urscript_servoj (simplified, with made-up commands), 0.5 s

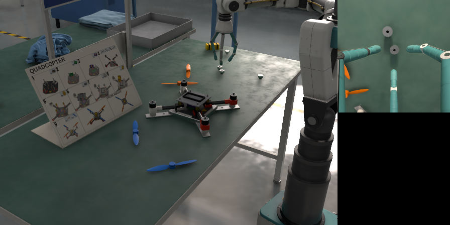R joints 94 44 -93 102 89 -87 -123, 616 -203 73, 0 0 -100, -100 -2 0, 61, tips 0 -37 200, 32 19 199, -32 18 199. Torso joints 300. Base. Camera -512 1300 817, 62 -62 -49, -71 -71 0
servoj([1.6382, 0.7736, -1.6155, 1.7849, 1.5493, -1.5244, -2.1459])
rq_move(166)
set_thumb([0.000, -0.037, 0.200])
set_index([0.032, 0.019, 0.199])
set_middle([-0.032, 0.018, 0.199])
set_torso([0.300])
set_base([0.000, 0.000, 0.0000])

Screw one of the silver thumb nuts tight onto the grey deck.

servoj([1.6083, 0.7745, -1.6391, 1.7842, 1.5199, -1.4849, -2.1364])
rq_move(186)
set_thumb([0.000, -0.030, 0.200])
set_index([0.027, 0.016, 0.199])
set_middle([-0.027, 0.016, 0.199])
set_torso([0.299])
